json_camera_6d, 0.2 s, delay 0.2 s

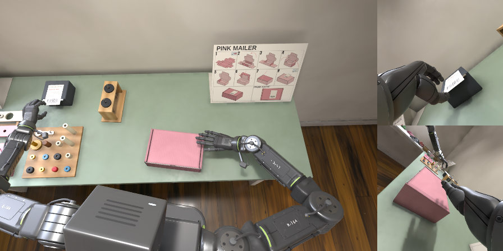R 109 99 986, -30 28 91, -91 -38 -18, 25, tips 46 87 63, 23 120 81, 3 129 86, -15 121 82, -34 103 72. L -673 -79 1047, -2 -29 96, 2 96 29, 28, tips 13 -19 104, 18 -60 105, 3 -60 105, -10 -60 102, -24 -62 91. Base. Camera 1042, 0 -39 -92
{"right": {"position": [0.109, 0.099, 0.986], "rotation": [-0.295, 0.881, -0.370, -0.909, -0.378, -0.176], "gripper": 0.025, "thumb": [0.046, 0.087, 0.063], "index": [0.023, 0.120, 0.081], "middle": [0.003, 0.129, 0.086], "ring": [-0.015, 0.121, 0.082], "little": [-0.034, 0.103, 0.072]}, "left": {"position": [-0.673, -0.079, 1.047], "rotation": [1.000, -0.025, 0.011, 0.020, 0.956, 0.294], "gripper": 0.028, "thumb": [0.013, -0.019, 0.104], "index": [0.018, -0.060, 0.105], "middle": [0.003, -0.060, 0.105], "ring": [-0.010, -0.060, 0.102], "little": [-0.024, -0.062, 0.091]}, "base": [0.000, 0.000, 0.000]}

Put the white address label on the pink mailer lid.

{"right": {"position": [0.109, 0.099, 0.987], "rotation": [-0.295, 0.880, -0.371, -0.909, -0.379, -0.176], "gripper": 0.025, "thumb": [0.046, 0.088, 0.063], "index": [0.023, 0.121, 0.081], "middle": [0.004, 0.128, 0.086], "ring": [-0.015, 0.122, 0.081], "little": [-0.034, 0.103, 0.072]}, "left": {"position": [-0.674, -0.082, 1.056], "rotation": [1.000, -0.024, 0.011, 0.020, 0.956, 0.293], "gripper": 0.028, "thumb": [0.013, -0.019, 0.105], "index": [0.018, -0.059, 0.105], "middle": [0.003, -0.060, 0.105], "ring": [-0.011, -0.061, 0.102], "little": [-0.023, -0.062, 0.091]}, "base": [0.000, 0.000, 0.000]}
